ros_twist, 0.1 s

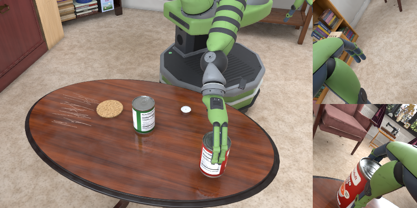R 785 -631 574, 28 -20 -94, 78 -53 34, 78, tips 14 -5 146, 23 87 144, 6 88 144. L 520 -35 700, 0 0 -100, -100 0 0, 118, tips 15 27 141, 23 -110 144, 6 -110 144. Camera 1178 -1035 1197, -67 37 -64, 49 87 0

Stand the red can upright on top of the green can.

right_twist: {linear: {x: -0.205, y: -0.056, z: 0.092}, angular: {x: -0.04, y: -0.03, z: -0.19}}
right_gripper: {position: 0.063}
right_thumb: {thumb_x: 0.000, thumb_y: 0.000, thumb_z: 0.000}
right_index: {index_x: 0.000, index_y: 0.000, index_z: 0.000}
right_middle: {middle_x: 0.000, middle_y: 0.000, middle_z: 0.000}
left_twist: {linear: {x: 0.000, y: 0.000, z: 0.000}, angular: {x: 0.00, y: 0.00, z: 0.00}}
left_gripper: {position: 0.118}
left_thumb: {thumb_x: 0.000, thumb_y: 0.000, thumb_z: 0.000}
left_index: {index_x: 0.000, index_y: 0.000, index_z: 0.000}
left_middle: {middle_x: 0.000, middle_y: 0.000, middle_z: 0.000}
